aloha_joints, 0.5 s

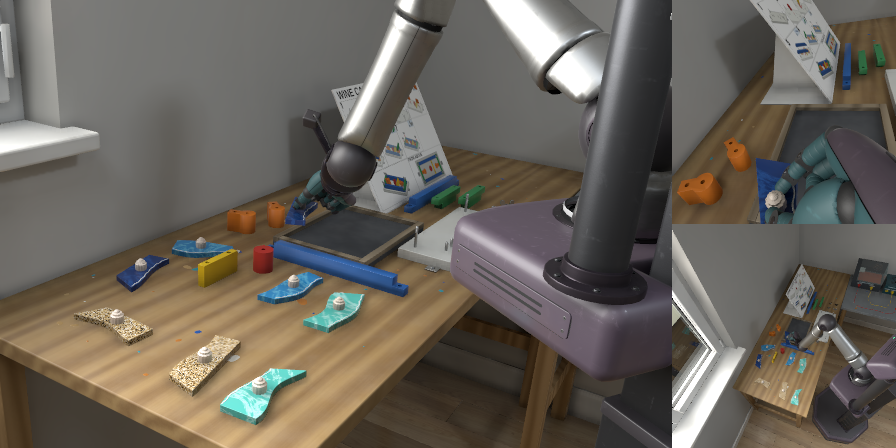R joints -12 57 10 103 45 -46 37, 647 134 110, 62 39 -68, 53 -85 -1, 5, tips 15 33 124, 15 62 126, 6 45 63, -10 42 56, -22 42 51. Torso joints 758. Camera -468 627 522, 84 -42 -35, -43 -90 6
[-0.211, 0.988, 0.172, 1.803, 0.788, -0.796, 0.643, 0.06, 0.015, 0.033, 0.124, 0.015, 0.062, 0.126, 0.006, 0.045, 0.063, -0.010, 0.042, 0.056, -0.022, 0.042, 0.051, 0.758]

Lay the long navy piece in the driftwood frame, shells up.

[-0.228, 1.194, 0.131, 1.411, 1.284, -0.843, 0.386, 0.00, 0.015, 0.042, 0.121, 0.016, 0.053, 0.123, 0.006, 0.045, 0.063, -0.011, 0.041, 0.057, -0.022, 0.042, 0.050, 0.758]
